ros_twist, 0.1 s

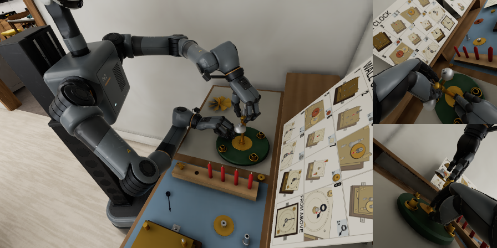R 563 -122 42, 64 -32 -70, 63 -32 71, 11, tips 17 33 123, 25 61 124, 6 61 124, -13 40 67. L 605 -147 160, 0 -1 -100, -62 78 0, 21, tips 18 -28 124, 25 -65 125, 6 -66 125, -13 -42 57. Base. Camera 475 -691 629, -11 74 -66, 99 2 -14

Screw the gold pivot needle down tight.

right_twist: {linear: {x: 0.000, y: 0.000, z: 0.000}, angular: {x: 0.00, y: 0.00, z: 0.00}}
right_gripper: {position: 0.025}
right_thumb: {thumb_x: 0.000, thumb_y: 0.000, thumb_z: 0.000}
right_index: {index_x: 0.000, index_y: 0.000, index_z: 0.000}
right_middle: {middle_x: 0.000, middle_y: 0.000, middle_z: 0.000}
right_ring: {ring_x: 0.000, ring_y: 0.000, ring_z: 0.000}
left_twist: {linear: {x: 0.002, y: 0.000, z: 0.007}, angular: {x: 0.02, y: 0.03, z: 1.92}}
left_gripper: {position: 0.025}
left_thumb: {thumb_x: 0.000, thumb_y: 0.000, thumb_z: 0.000}
left_index: {index_x: 0.002, index_y: 0.010, index_z: 0.000}
left_middle: {middle_x: 0.000, middle_y: 0.000, middle_z: 0.000}
left_ring: {ring_x: 0.000, ring_y: 0.010, ring_z: 0.012}
cmd_vel: {linear: {x: 0.000, y: 0.000}, angular: {z: 0.00}}
